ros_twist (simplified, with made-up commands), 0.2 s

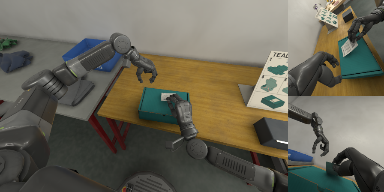R 457 33 130, 69 60 -41, 47 6 88, 0, tips 15 46 123, 23 56 125, 6 57 125, -10 43 55, -22 42 50. L 532 170 161, 1 2 -100, -45 89 2, 34, tips 15 -22 124, 24 -71 126, 7 -71 125, -10 -40 66, -21 -39 60. Base. Head 19 46. Camera 98 26 574, 61 22 -76, 32 -95 -2

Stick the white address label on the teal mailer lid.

right_twist: {linear: {x: -0.023, y: -0.001, z: -0.070}, angular: {x: 0.00, y: 0.00, z: 0.00}}
right_gripper: {position: 0.000}
right_thumb: {thumb_x: 0.000, thumb_y: 0.000, thumb_z: 0.000}
right_index: {index_x: 0.000, index_y: 0.000, index_z: 0.000}
right_middle: {middle_x: 0.000, middle_y: 0.000, middle_z: 0.000}
right_ring: {ring_x: 0.000, ring_y: 0.000, ring_z: 0.000}
right_little: {little_x: 0.000, little_y: 0.000, little_z: 0.000}
left_twist: {linear: {x: 0.000, y: 0.000, z: 0.000}, angular: {x: 0.00, y: 0.00, z: 0.00}}
left_gripper: {position: 0.034}
left_thumb: {thumb_x: 0.000, thumb_y: 0.000, thumb_z: 0.000}
left_index: {index_x: 0.000, index_y: 0.000, index_z: 0.000}
left_middle: {middle_x: 0.000, middle_y: 0.000, middle_z: 0.000}
left_ring: {ring_x: 0.000, ring_y: 0.000, ring_z: 0.000}
left_little: {little_x: 0.000, little_y: 0.000, little_z: 0.000}
cmd_vel: {linear: {x: 0.000, y: 0.000}, angular: {z: 0.00}}
head: {pan: 0.00, tilt: 0.00}
